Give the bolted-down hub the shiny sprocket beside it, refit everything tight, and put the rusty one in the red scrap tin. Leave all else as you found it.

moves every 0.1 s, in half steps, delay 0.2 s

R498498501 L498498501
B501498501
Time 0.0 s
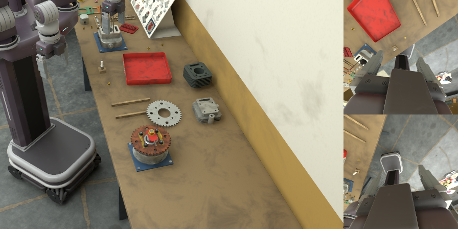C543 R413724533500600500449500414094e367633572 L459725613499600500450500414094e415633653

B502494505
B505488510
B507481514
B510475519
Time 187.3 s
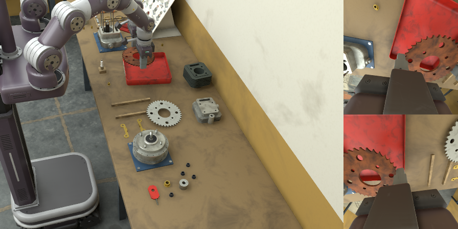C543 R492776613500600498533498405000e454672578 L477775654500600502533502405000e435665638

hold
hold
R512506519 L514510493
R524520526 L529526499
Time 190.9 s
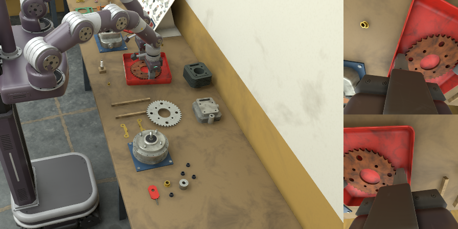C543 R502797617500600501532501405000e462695581 L487797660500600500533500405000e444687644

R496434497500498500500 L497440499
R495426496500494500500 L496434497
R495406489498482501500 L498416496
R496392475498472501514 L495398496
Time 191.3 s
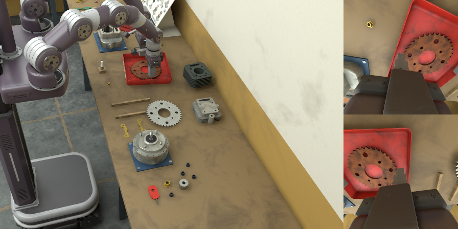C543 R502786617500600501534501406000e460684580 L487787660501600500533500405000e441678643

R507406443498466501500 L481392485
R519432410498464501500 L465396471501500502540
R527460390498466501500 L450406454501502502540
R533480380498468501500 L436418445499502503540
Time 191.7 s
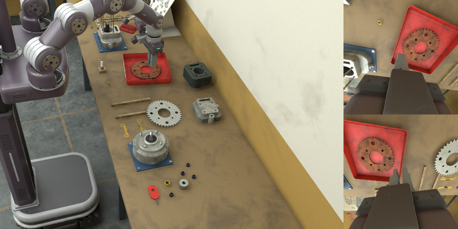C543 R503766608500600500553500415014e458668571 L484766658501600500533500405000e433661638

R536488376500468500500 L429426440499500503540
R534492377500470500500 L427430441498500501540
R534496377498470501500 L424430440498500501516
R532506383498470501500 L423430441
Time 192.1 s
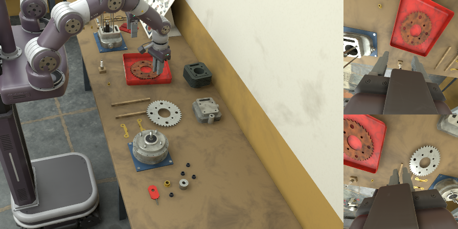C543 R512762580500600501574500433014e462662556 L469747645501600501532500405090e417644630

R524532410499476498500 L421430446
R517560440499484498500 L415432456
R507580470 L405442481
R502586490 L398456511
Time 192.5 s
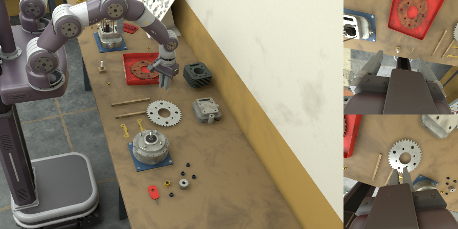C543 R517768560500600501585501447014e467665546 L452731633502600501532500405094e396634623

R499576498 L399472540
R498560501 L406484557
R497534499 L426494553
R499512498 L448498540502500504500
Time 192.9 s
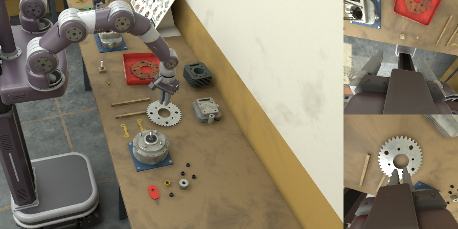C543 R518783559499600500585501447014e473676547 L433725637502600500532499405094e375630620

L471498522
hold
hold
hold
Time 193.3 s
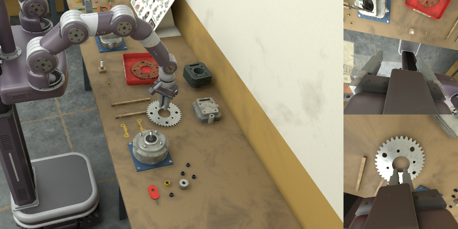C543 R518786559500600500585500447014e473677547 L424725644501600500532500405094e372630618

hold
hold
L498500501
R498498501 L497500504
hold
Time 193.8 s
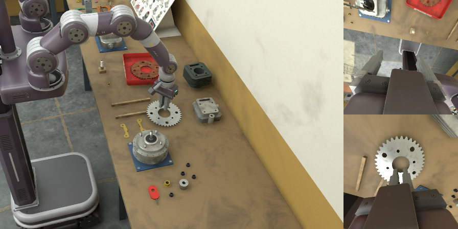C543 R518786559500600500585500447014e473677547 L424725644500600500532500405094e372630618

hold
hold
R501514502503500510500
R505530504506498517500
R505534502507498514500
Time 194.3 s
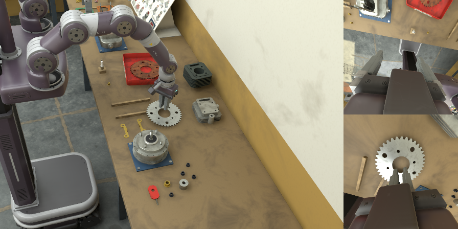C543 R518787559497600501585503447014e474679547 L424725645500600500532500405094e372630618

R503530501505500509500
R498526501
R496520500
R496510502
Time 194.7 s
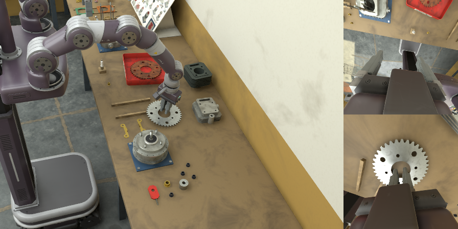C543 R519794560489599504585512448014e478688546 L424725645500600500532500405094e372630618

R498504501500500500525
hold
hold
hold
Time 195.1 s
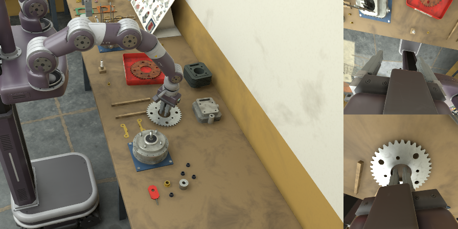C543 R519797560489599504585512448032e478690547 L424725645500600500532500405094e372630618

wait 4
R497486499
R497470499499500498500
R500442500
R500422500501498497500
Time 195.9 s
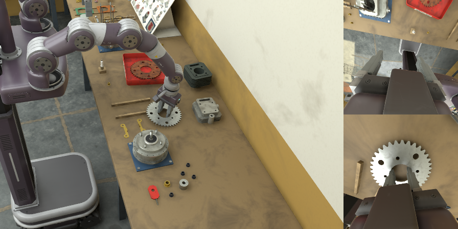C543 R519795560489599504585511448034e477687547 L424725645500600500532500405094e372630618

R500410500500496496500
R498408501498496496500
R491408509498498496500
R480414519498498496500
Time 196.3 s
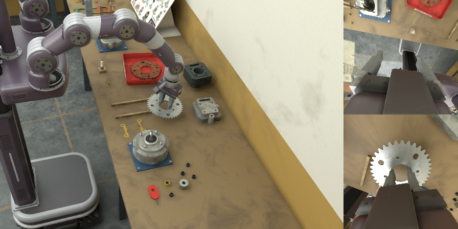C543 R519780560492600504586509449034e473674546 L424725645500600500532500405094e372630618

R462430535498496496500
R444450553500496496500
R432470561500496496500
R430480565498496496500
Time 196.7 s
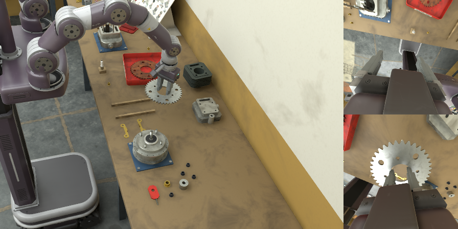C543 R513764565495600502587506451034e463661549 L424725645500600501532501405094e372630618

R428486566498496496500
R429486568
R428488566499498498500
R430486565498496496500
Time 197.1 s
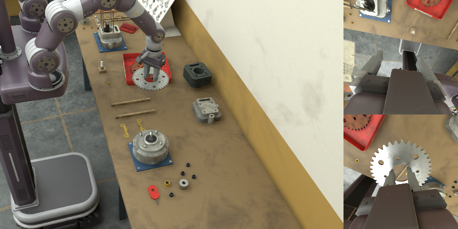C543 R496761582498600501588502453034e453655557 L424725645500600500532500405094e372630618

R439488556
R452490542502498499500
R475492522
R492494506500500500500
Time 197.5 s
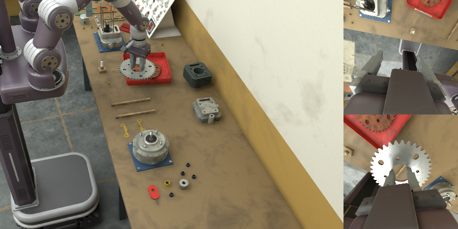C543 R483760594500600500589500455034e445652563 L424725645500600500532500405094e372630618

hold
hold
hold
B500499500
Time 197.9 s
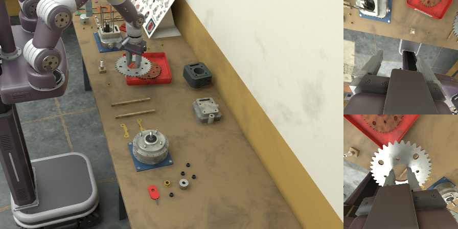C543 R482760595500600500589500455034e445652564 L424725645500600500532500405094e373630618

B500494500
B499486500
L501498493 B498475500
B497465500
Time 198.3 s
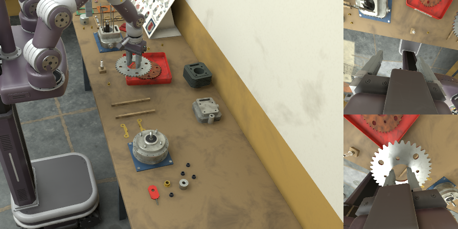C543 R482760594500600500589500455034e446652561 L424725644500600500532500405094e373630615

B496456500
B496449500
B496443500
B495438500
